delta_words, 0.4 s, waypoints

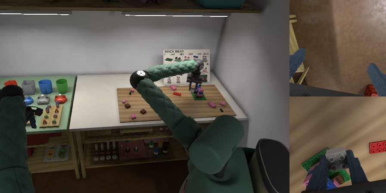R 421 960 1467, 0 100 0, -97 0 26, 31. L -474 745 713, 0 100 0, -18 0 -98, 110. Base. Camera 1071, 3 58 81, 100 -6 0

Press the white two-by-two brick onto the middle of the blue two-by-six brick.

R right 67 up 32 away 56 ccw 15 close 31 L away 1 B500500500
